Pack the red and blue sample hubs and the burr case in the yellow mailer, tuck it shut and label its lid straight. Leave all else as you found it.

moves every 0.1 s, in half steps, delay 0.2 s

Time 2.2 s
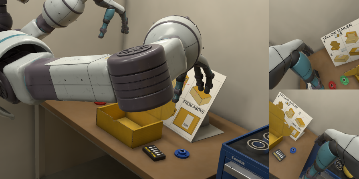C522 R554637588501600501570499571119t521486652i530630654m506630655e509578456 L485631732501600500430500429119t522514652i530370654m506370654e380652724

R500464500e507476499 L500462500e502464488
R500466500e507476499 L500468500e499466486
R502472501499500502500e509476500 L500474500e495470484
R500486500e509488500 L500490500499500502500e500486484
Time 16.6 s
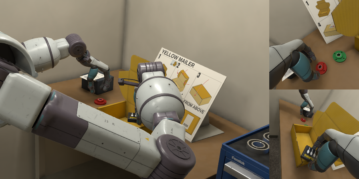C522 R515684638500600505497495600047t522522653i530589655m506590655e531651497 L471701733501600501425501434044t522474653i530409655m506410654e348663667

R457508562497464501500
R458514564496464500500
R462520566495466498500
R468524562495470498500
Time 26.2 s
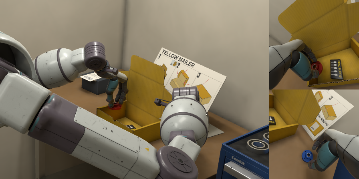C522 R560700621500600501543499590045t522525654i530590655m506590655e531652484 L493691675501600501440501420033t520470653i531418655m505413654e369675658

L511566509
L508556506e492514490
L504544502e493510492
L499536502e493508492
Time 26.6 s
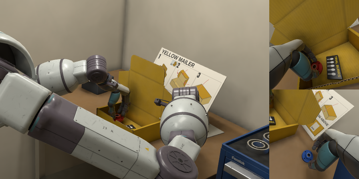C522 R560700621500600501543499591045t522525654i530590655m506590655e531652484 L496706677500600501436501423033t520470653i531418655m505413654e367679655

L500522500t503480495i499513496m501505498
Lt502494498i499501498m500500499
Lt502503500i499494499m500497500
Lt502505500i499493499
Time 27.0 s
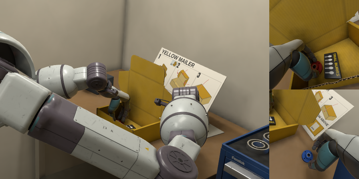C522 R560700621500600501542499591045t522525654i530590655m506590655e531652484 L496712677501600501436502423034t520469653i531417655m506413654e366680654

L500500500i499493500
Lt501505500i500497500
Lt501504500
hold
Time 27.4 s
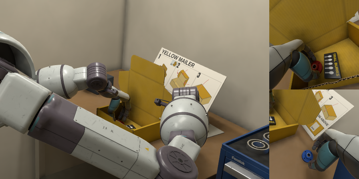C522 R560700621500600501543499591045t522525654i530590655m506590655e531652484 L497712677501600501436501423042t521473653i530410654m505411654e366680654

Lt499500500
Lt499498500
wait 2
R497520516 L498476499
R498538530 L496448498
R497544527 L492424494
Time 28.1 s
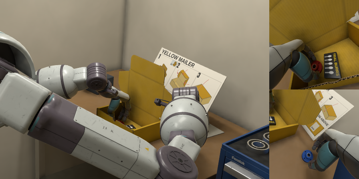C522 R560700621500600501543499591045t522525654i530590655m506590655e531652484 L497712677501600501436502423043t521474653i530410654m505410654e366680654

R501536513e496510514 L485416489498500499500t500499500m500501500
R499534502e496508505 L480414491494498495500t500495500i500504500m500505500e493478521
R500528500t500503500i500497500m500498500e496508500 L477422498488498488500t500492500i500508500m500508500e478482519
R500518500t500506500i500494500m500494500 L473438512482498481500t500494500i500510500m500505500
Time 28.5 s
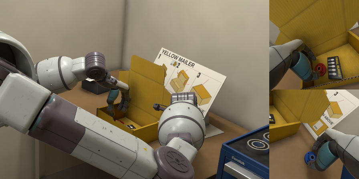C522 R559708626500600501542499591045t522525654i530590655m506590655e530655489 L495698676502600501436502423043t521474653i530410654m505411654e366677657

Ri500494500 L467452525478498477500t500496500i500504500m500505500
Rt500506500i500499500m500499500 L463464538475496473500t500497500i500504500m500504500
Rt500507499 L460470546476496471500t500497500
Rt500508499 L459478552477496472500t500496499i500504500m500501500
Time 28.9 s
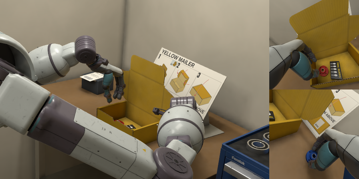C522 R560711626500600501543499590040t522526654i530586655m506587655e529656489 L489683678517598488438501422027t521467653i530419654m506418654e355675659

L460482559477498472500t500499500i499500500
L463486567476498471500t500499500i500501500m500501500
Rt500505500 L468488571477496472500t500494499i500503499m500503499
Rt500501499i500497499m500499499 L477490575477496472500t500501500i501500500m501500500
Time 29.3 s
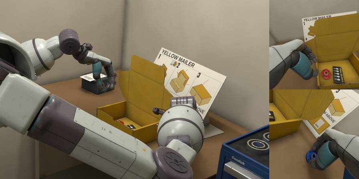C522 R559711626500600501543499590037t521530653i530587655m506588655e529656489 L482678686534591475440501420022t522463653i530422654m506420654e344676658

Rt501510498i500492498m500496499 L488490580477496472500t500501500i500499500m500499500
Rt502520495i500486497m500492498 L504488585478496470500
Rt503527493i500483496m500490497 L519484581480496471500
L538484561481498474500
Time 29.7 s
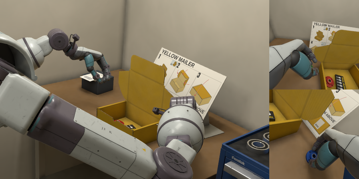C522 R559711626500600501543499590035t521530653i530584654m506587655e529656489 L477674703554575461442499419021t522463653i530422654m506421654e338678655

L550484540484498477500
Rt503527492 L539490520491498485500
hold
R498510499
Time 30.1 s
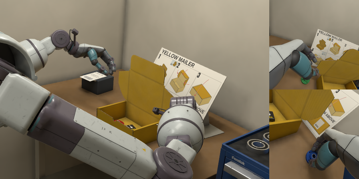C522 R560711626500600501543499590034t521530654i531583654m505587655e529656489 L484670714565559453442499419022t521463653i530421654m506421654e346679655

L500502500500498500500
hold
hold
hold
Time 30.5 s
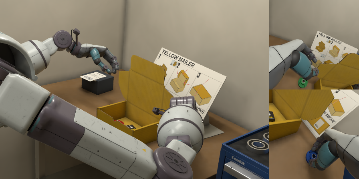C522 R560711626500600502543498590034t521530653i531583655m505587655e529656489 L486670715567557453443500418022t521463653i530421654m506421654e348680655

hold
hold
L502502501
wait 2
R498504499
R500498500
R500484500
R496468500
